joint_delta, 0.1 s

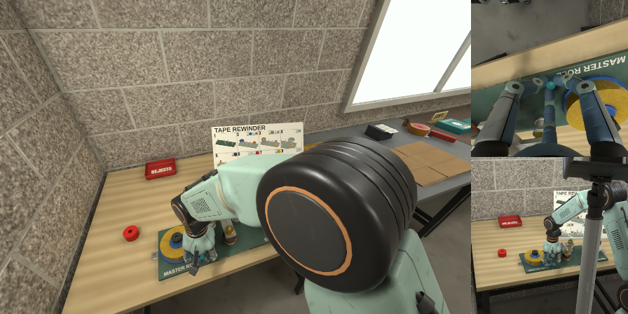R joints -37 24 104 -9 44 -16, 365 291 15, 0 0 -100, 51 86 0, 10, tips 0 -12 147, 13 8 147, -10 6 146. Torso joints 185. Base. Camera 65 204 619, 81 -5 -58, -6 -100 0

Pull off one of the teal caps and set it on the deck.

R500502500499498501490t500506497i492495495m504498498 B500500500
